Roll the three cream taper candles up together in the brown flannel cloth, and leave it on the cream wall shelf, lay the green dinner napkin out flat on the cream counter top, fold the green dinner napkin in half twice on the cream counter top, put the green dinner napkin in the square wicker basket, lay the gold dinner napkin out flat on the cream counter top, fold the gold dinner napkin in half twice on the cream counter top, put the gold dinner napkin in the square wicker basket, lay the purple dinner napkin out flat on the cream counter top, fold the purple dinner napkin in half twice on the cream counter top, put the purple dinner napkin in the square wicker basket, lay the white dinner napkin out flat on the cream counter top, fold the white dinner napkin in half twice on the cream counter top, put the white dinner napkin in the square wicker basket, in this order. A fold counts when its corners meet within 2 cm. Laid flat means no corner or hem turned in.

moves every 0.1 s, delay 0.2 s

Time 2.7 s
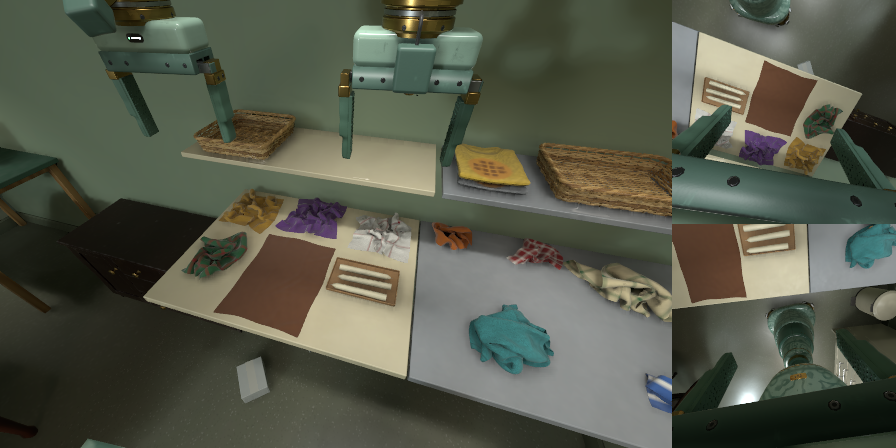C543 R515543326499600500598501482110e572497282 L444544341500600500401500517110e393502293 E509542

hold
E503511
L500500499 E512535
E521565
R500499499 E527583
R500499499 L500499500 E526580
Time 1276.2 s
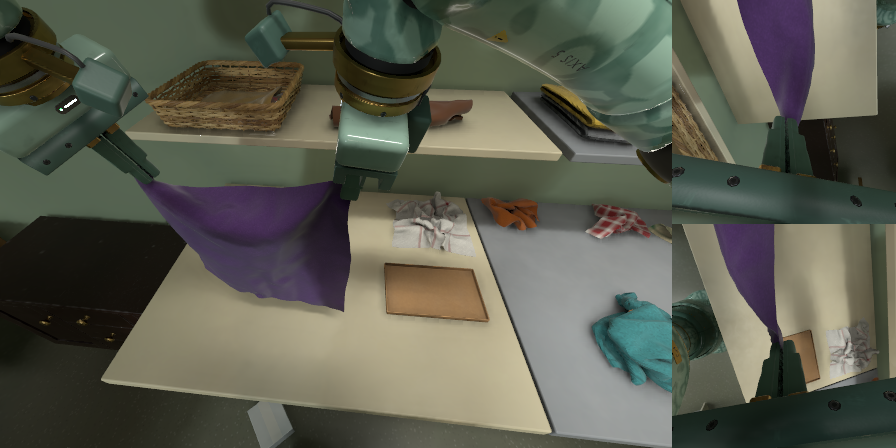C546 R500552312489596527511474596002e573527298 L438552319504594534444530423002e372510270 E506546

hold
hold
hold
hold
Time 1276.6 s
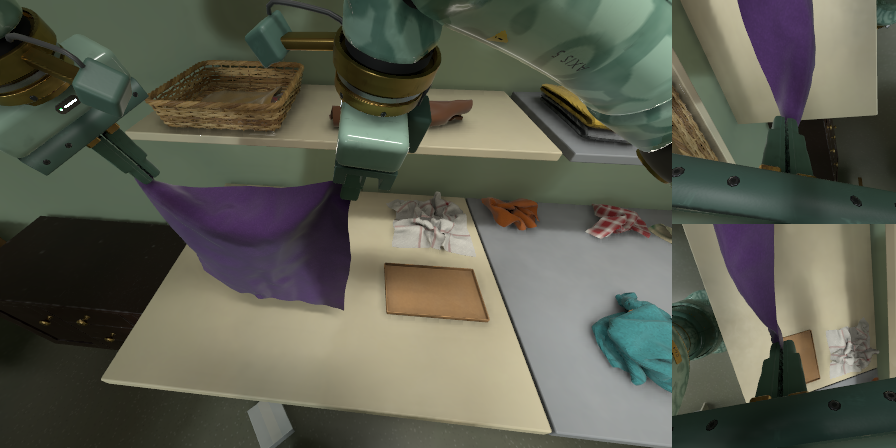C546 R500552312489596527511474596002e573527298 L438552319504594534444530423002e372510270 E506546

hold
hold
L500500499499497496500
R500500499 L501500499498495493500
R500500498499500500500 L501501498497494491500
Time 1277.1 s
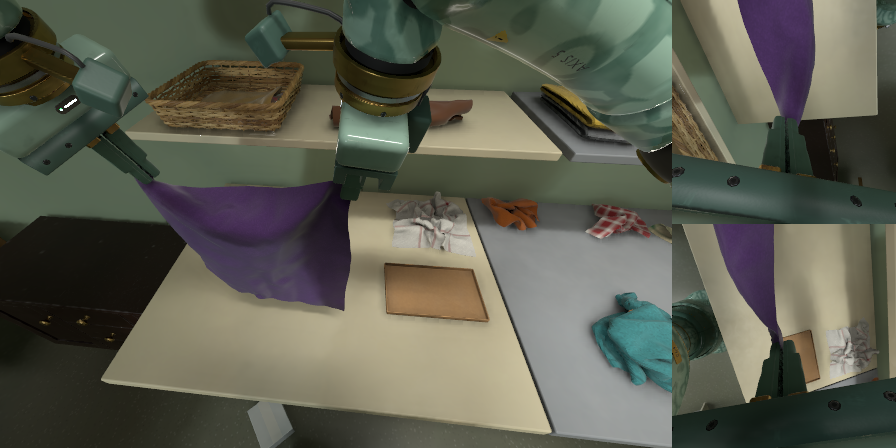C546 R500552312489596527511474596002e573527298 L438552319504594534444530423002e372510270 E506546

R500501497 L500502497497493490500
R500501496499500499500 L500502496497493490500
R500502496499500499500 L500502496497492489500
R500502495499500500500 L499503496496492488500
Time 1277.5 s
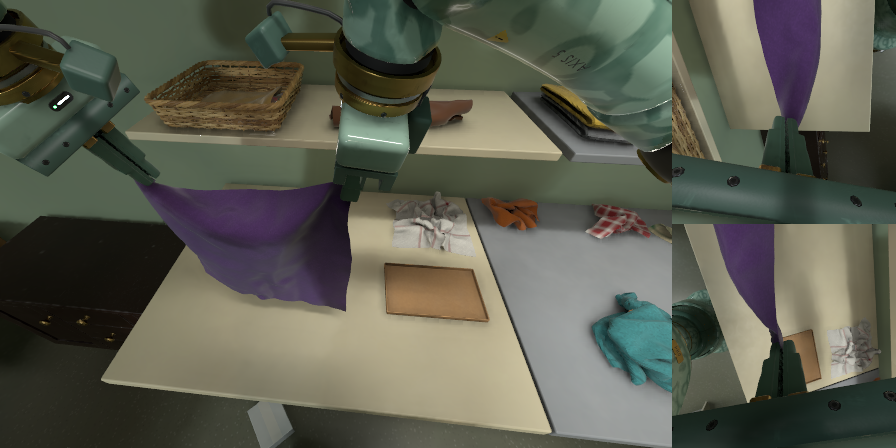C546 R500552311489596526511475596002e573527298 L438552318512594531455533417002e369513268 E506546

R500502495498500500500 L499503495496491487500
R500502495 L499503495496490486500
R500503494499500500500 L499503495496490486500
R500503494499500500500 L499504495496490486500
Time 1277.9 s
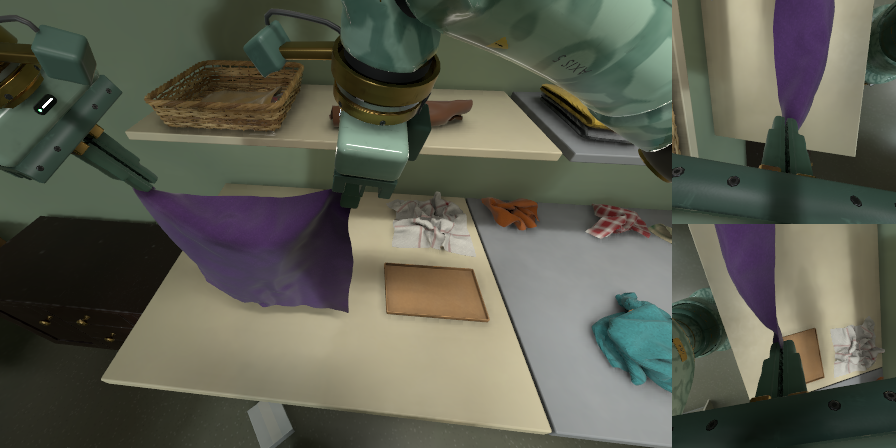C546 R500553310490596524511477597002e573527298 L438554317525593528471535411002e365520264 E506546

R501503494498500499500 L499504495496490485500
R501503494 L498504495495490485500
R500503493499500500500 L498503494495489485500
R500503493498500500500 L498503494495489485500
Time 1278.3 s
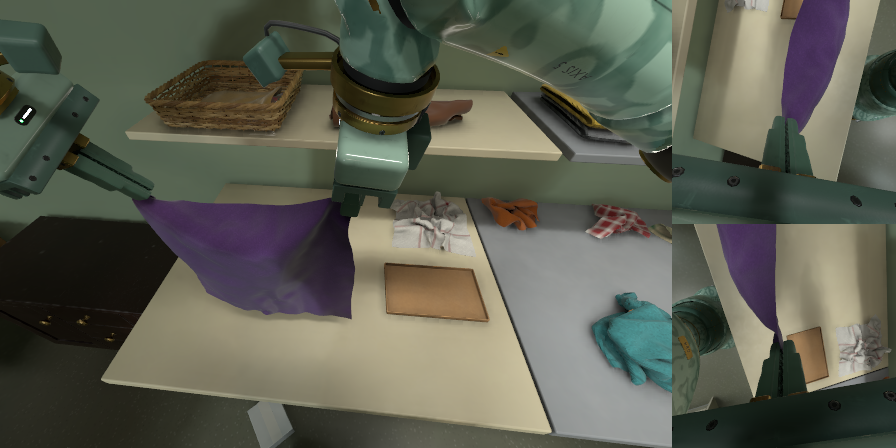C546 R500555307490597522511479597002e573527298 L438555315541587527493533406002e361530259 E506546

R500503493 L499503495496490485500
R500503494498500500500 L499503495496490485500
R500503494 L498503496495490485500
R500503494499500500500 L497503496495490486500
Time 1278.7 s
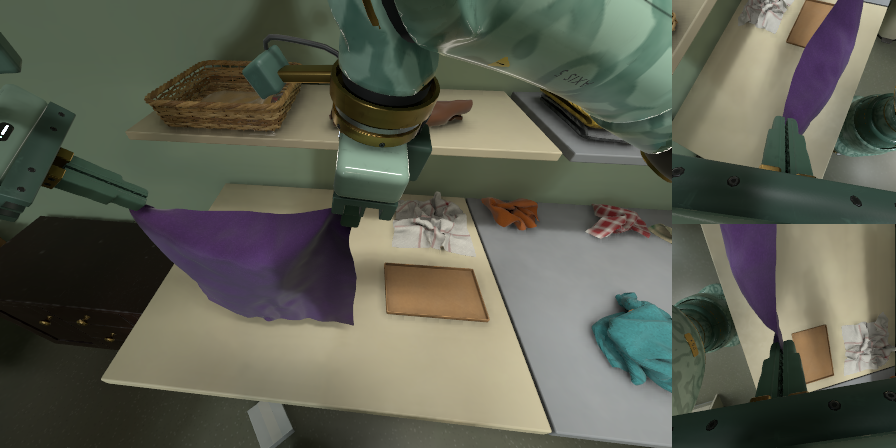C546 R500556305490597520511481598002e573527298 L437557312555578529515525404002e358541251 E506546

R500503494499500499500 L498502496496490486500e498507473
R501503494498500499500 L498502496496490486500e500508474
R501502494 L498502496496491487500e501510477
R500502496499500500500 L498501497497491488500e502511479
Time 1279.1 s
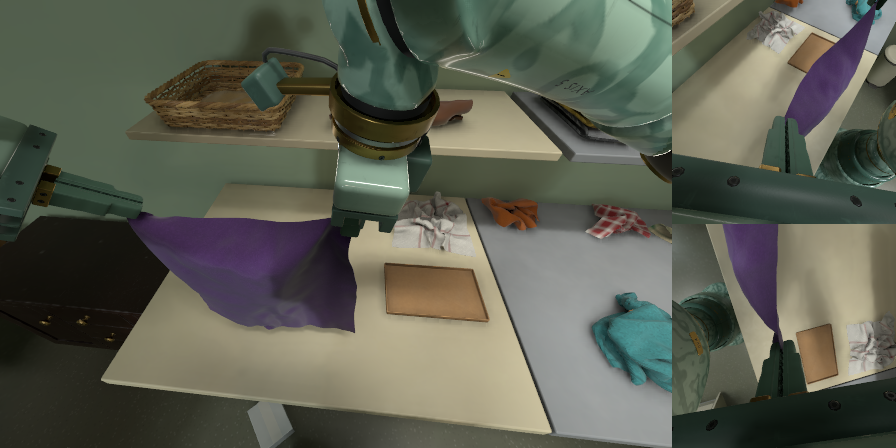C546 R500558302491598518511483598002e573527298 L436558311566567533533513407002e357548241 E506546

R500502496499500500500 L498501498497492488500
R500502496 L499501498497493489500
R500501497499500500500 L499501498497493490500
L499500498497494491500e503502486
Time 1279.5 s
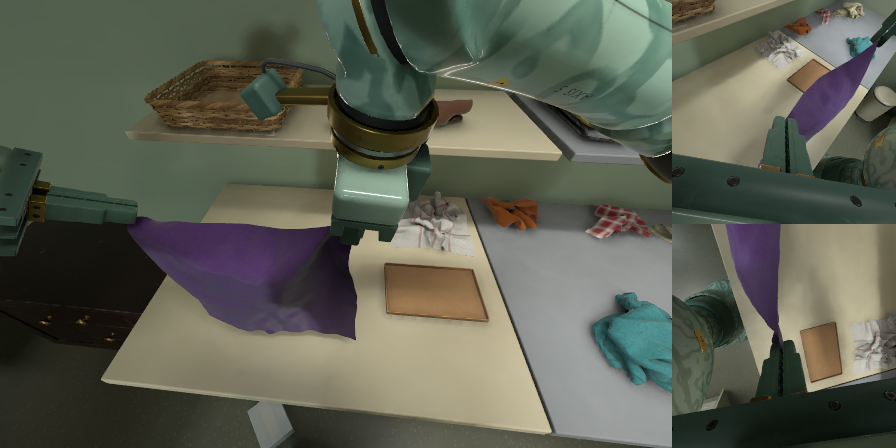C546 R500559300491598516511485598002e573527298 L435559310573556539547501412002e357552232 E506546

R500500499499500500500 L500499499497495492500
L500499500498496495500
L500500500
hold
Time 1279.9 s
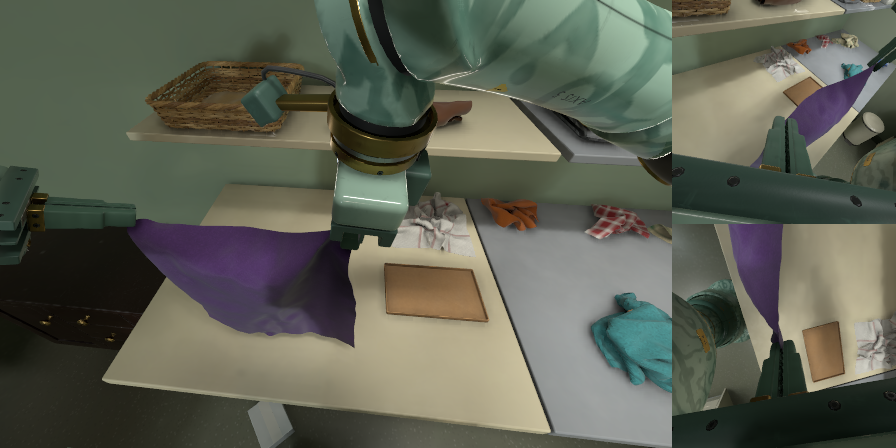C546 R500560300491598515511486598002e573528298 L435560309576548543554489417002e358554226 E506546

hold
hold
hold
hold
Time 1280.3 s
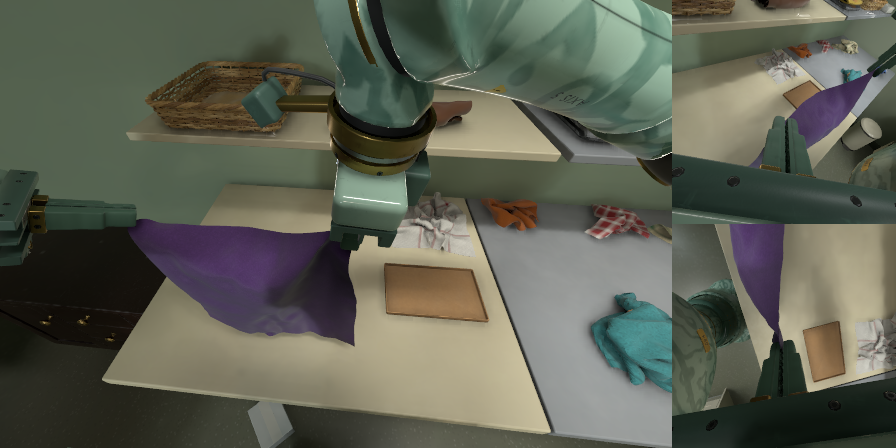C546 R500560300491598515511486598002e573528298 L435560309576547544555488418002e359555225 E506546

hold
R501500499
Re499504501
hold
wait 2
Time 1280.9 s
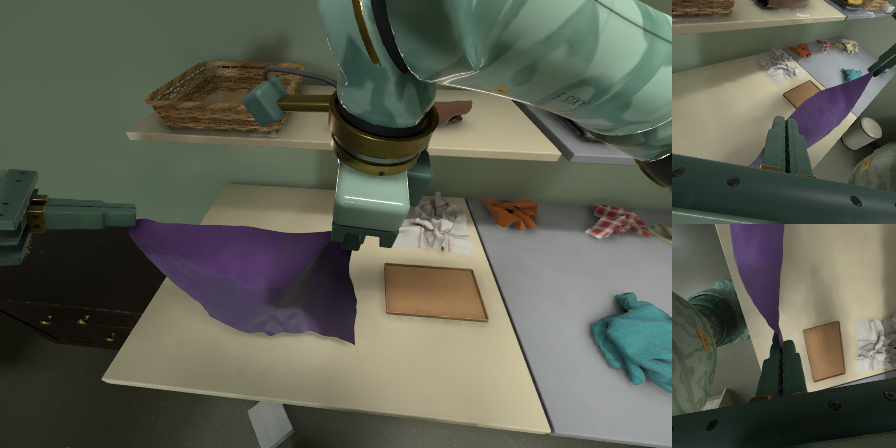C546 R500560299491598515511486598002e573528298 L435559309576547544555488418002e358554225 E506546

hold
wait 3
R501503498499500500500 L500503497500501501500
R502507496498500500500 L499507495e501496493
R504512494497500499500 L499513493500502502500e501494490
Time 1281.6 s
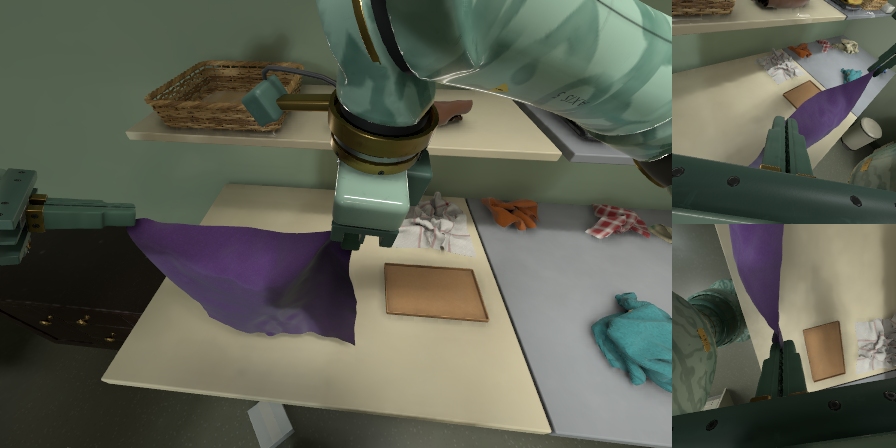C546 R500559299491598515511486598002e573528298 L435559309576547544555488417002e358555225 E506546

R505516493496500499500 L498517491500502502500e502492487
R504518493496500500500 L498518492500502502500e502494488
R503518495497500500500 L499518495500502502500
R502517501499500499500 L500517501500501502500
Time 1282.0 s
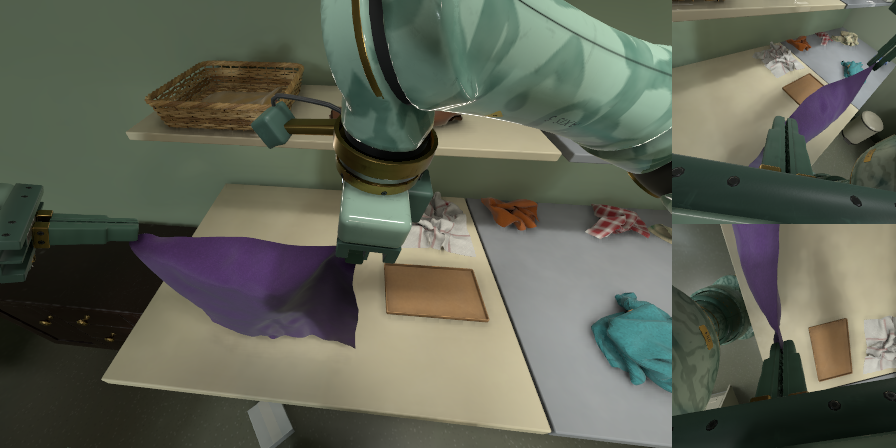C546 R502565297492599511511490599002e574532299 L434565307576549542553490416002e359552221 E506546

R502517507502500499500 L500516506
R502516513503500499500 L501516512500500501500
R502516517503500499500 L502516517
R502517519503500499500e500521500 L502516520500499501500
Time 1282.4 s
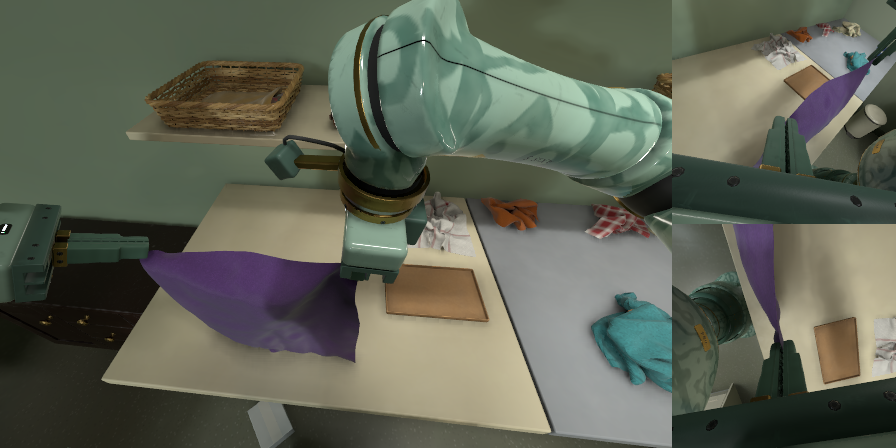C546 R503572298493599510511491599002e575539299 L434572307576551541552491415002e359551221 E506546

R502518520504500499500 L502517520501499502500
R502519520504500499500 L502518520501499502500
R503519521504500499500 L502519520500499502500
R503519522505500499500 L502520522500499503500
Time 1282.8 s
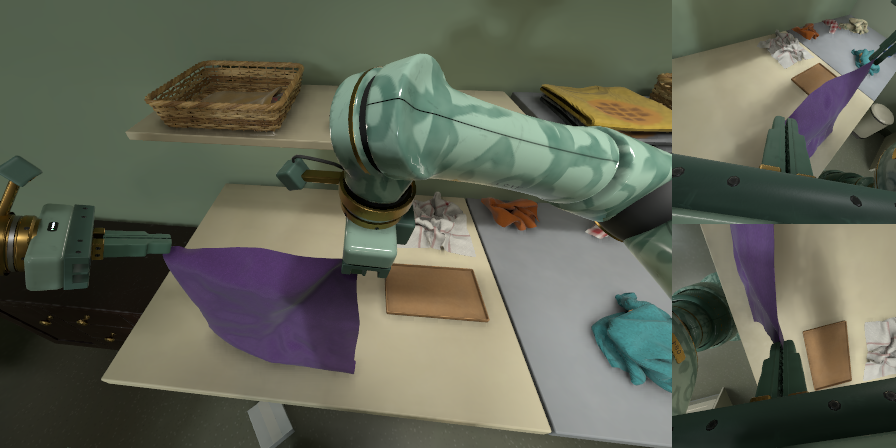C546 R504580306495599514511487598002e575547299 L435580315575552542552493415002e357549230 E506546

R502520523505500499500e498525497 L502521523500499503500
R502521524505500499500e496528496 L502521524500499503500
R502522525505500499500e496528494 L502522525501499503500
R503522525506500499500e496528493 L503523526501498503500
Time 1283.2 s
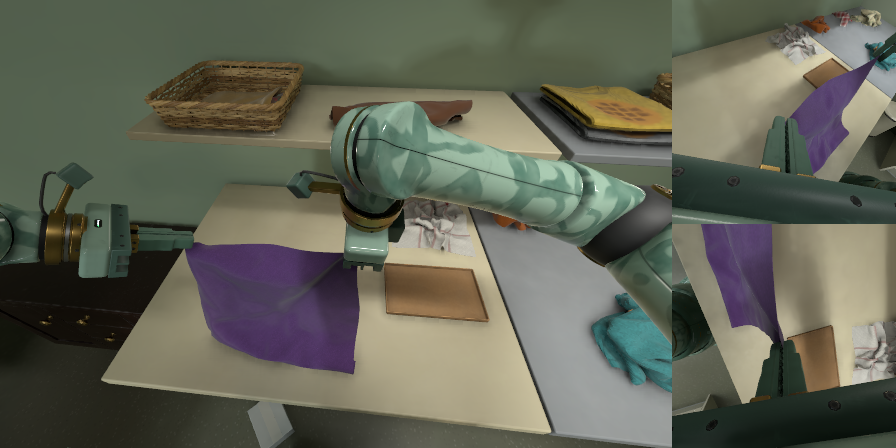C546 R505589315497598520511481598002e575556298 L436588324573554542553494415002e357547242 E506546

R503522524506500499500e495528492 L503523525500498504500
R502522524505500499500e493527492 L502522524500498504500
R502521524505500499500e492525491 L502522525500498503500
R502521524506501499500 L502522524500498504500
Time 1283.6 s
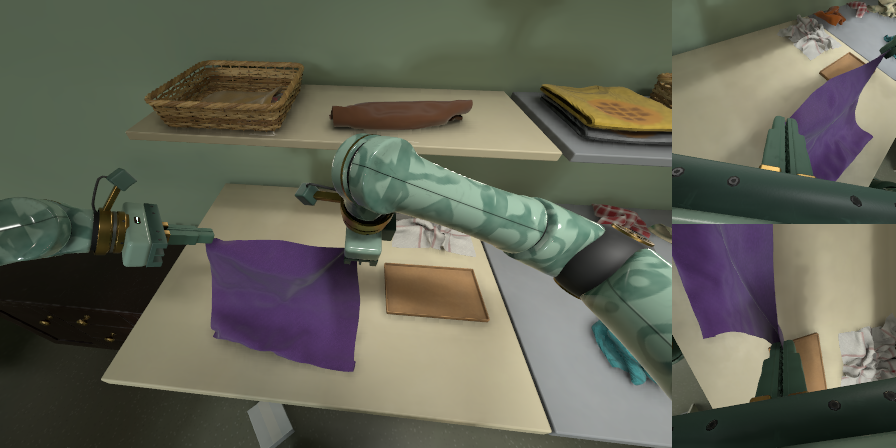C546 R507599326499596527511474596002e573568295 L437599335569558543554497416002e359545256 E506546

R502522524506501499500 L502522524499498505500
R501522523505500499500 L502522523499497505500e513496530
R501522523505500499500 L502522524499497505500e516496532
R502522523505500499500 L502522524499497506500
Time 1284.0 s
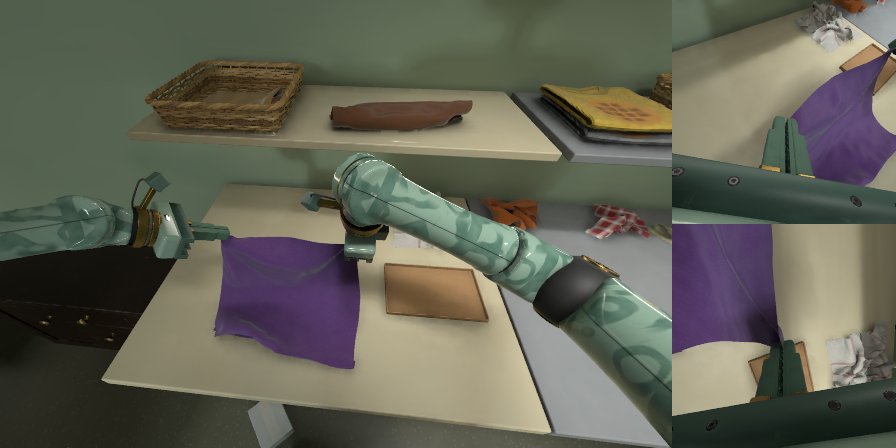C546 R508609337501594533511467594002e570579292 L439609346565562544556500417002e363544269 E506546

R502521523506500499500 L502522523498497506500
R501521523505500499500 L501520523499497505500
R501520522505500500500 L501521522499497506500
R501519521505500500500 L502520522499497506500
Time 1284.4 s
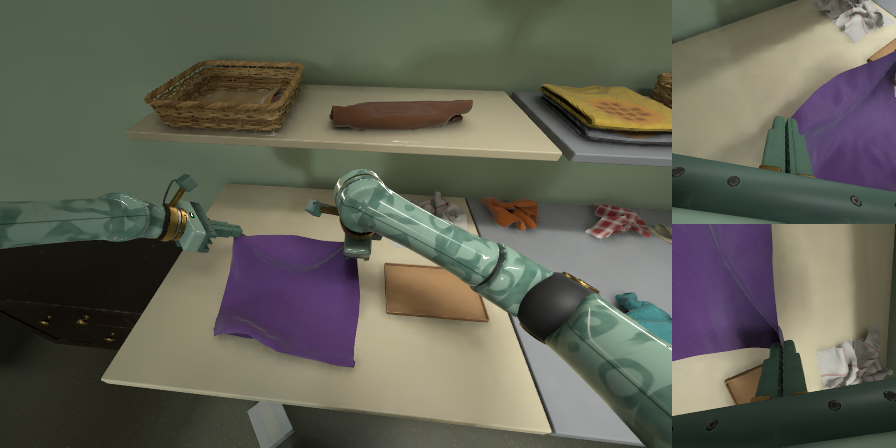C546 R509619347504592539510461592002e567584289 L440618356558568545559503419002e371543282 E506546

R502518521504500500500 L502518522499497506500
R501517521503500500500 L502518521498496505500
R501517521503500500500 L501518521498496505500
R501517522 L501518522498497505500
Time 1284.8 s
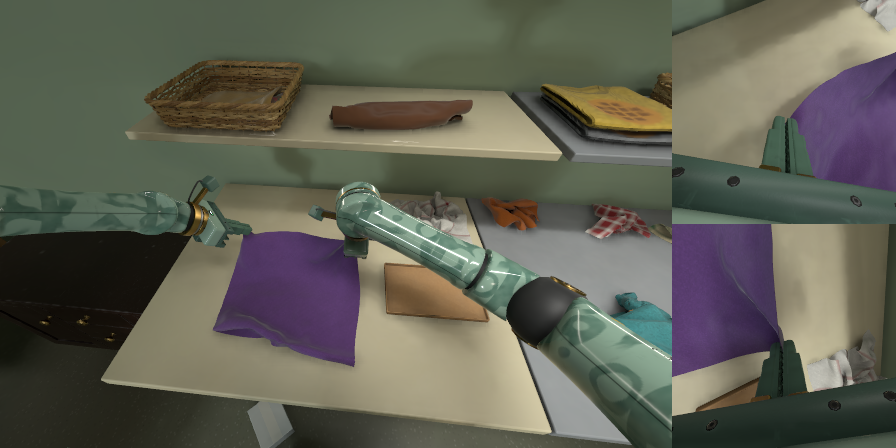C546 R510628356505590544510456589002e564585289 L441627366551573546562507421002e380544293 E506546

R501516522502500501500 L502517522498497505500
R501515520502500501500 L502516520498497504500
R501513518502500500500 L502514517498497504500
R500508513502500500500 L501510512499497504500
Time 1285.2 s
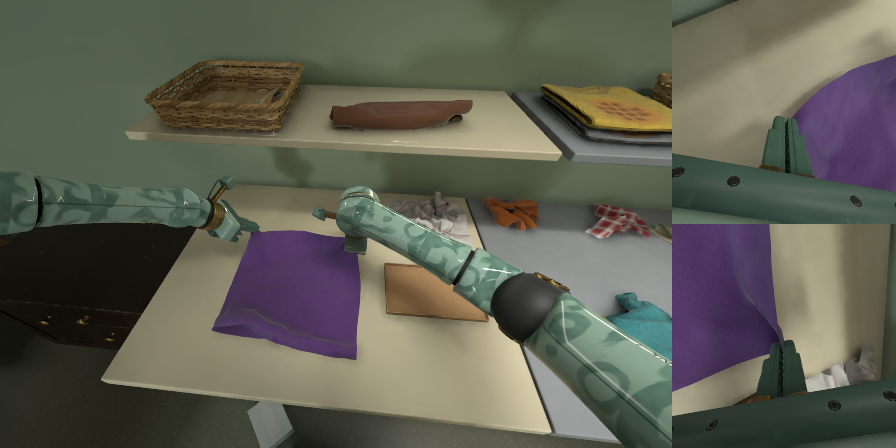C546 R511636366506589546510454588002e559584290 L442635375543578545565509424002e389548301 E506546

R500504509 L500506508499498504500
L500502505500499502500
hold
hold
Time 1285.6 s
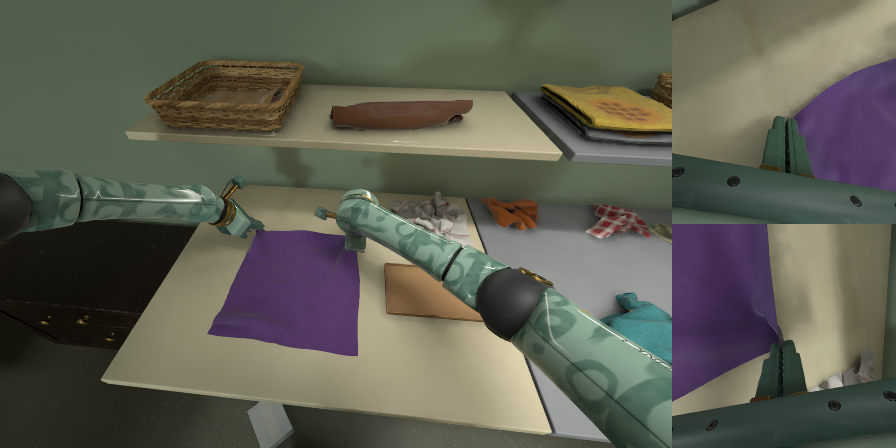C546 R512641372506588547510452587002e554583291 L443640381537581545566510426002e397551305 E506546

R500500500
R500500500
R500499500501500500500
hold
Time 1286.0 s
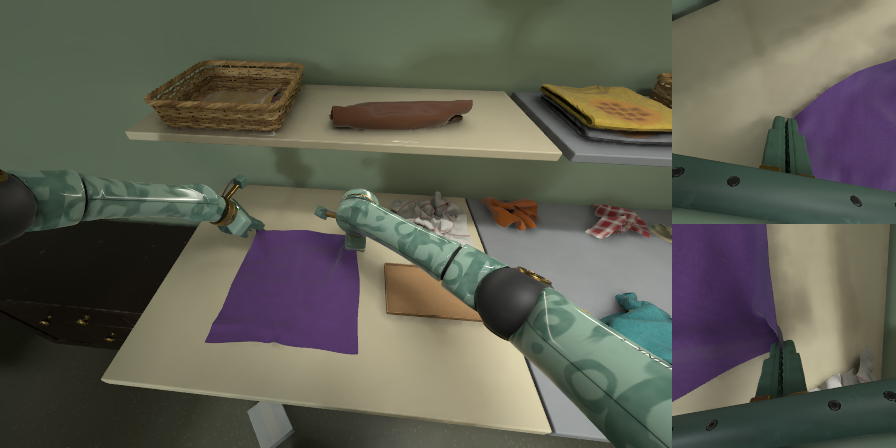C546 R512641372506588548510452587002e554583291 L442640381537581545567511426002e397551305 E506546

R500500499
hold
hold
hold
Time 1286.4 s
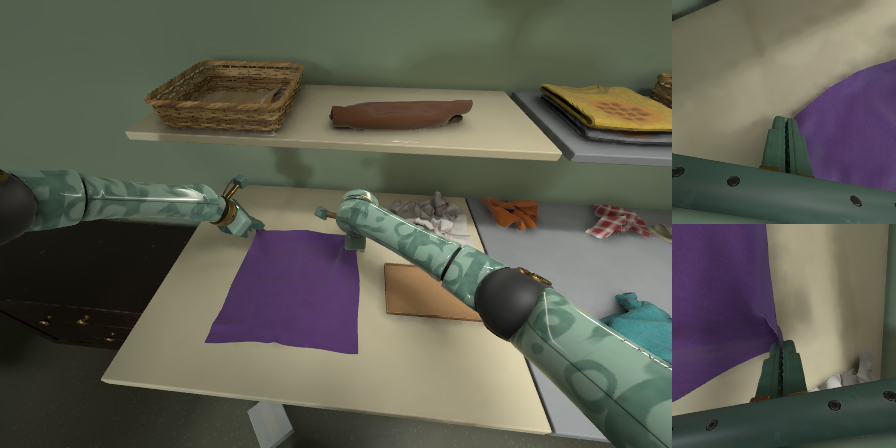C546 R512641372506587548510451587002e554583291 L442640381537581545567511426002e397551305 E506546

L499500499
hold
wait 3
R501502501 L501503501500499502500
R501505502 L501506503500498505500
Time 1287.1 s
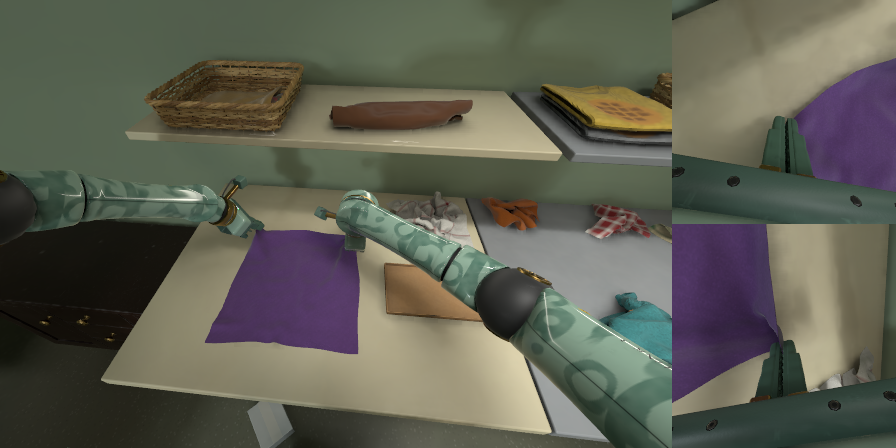C546 R512641372506587548510451587002e554583291 L442641381537581545567511426002e397551305 E506546

R502509504 L501508505500497507500
R503511506 L501509506500498507500
R503509506 L501509505500498506500
R502506506500500500514 L499506504501498506514
